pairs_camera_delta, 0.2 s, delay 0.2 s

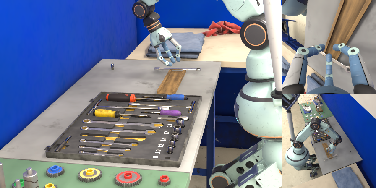R 136 -140 1972, 50 85 18, -77 33 54, 25, tips 0 -21 146, 17 10 146, -17 10 146. Base. Camera 1423, -5 -94 -34

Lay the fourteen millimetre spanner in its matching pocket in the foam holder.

position x=+31 y=-13 z=+56 rotation rx=-6.8 ry=-9.0 rz=-7.0 grip=+1 thumb thumb_x=+0 thumb_y=-1 thumb_z=+0 index index_x=+0 index_y=+0 index_z=+0 middle middle_x=+0 middle_y=+0 middle_z=+0 | base forward=+0 left=+0 turn_left=+0.0
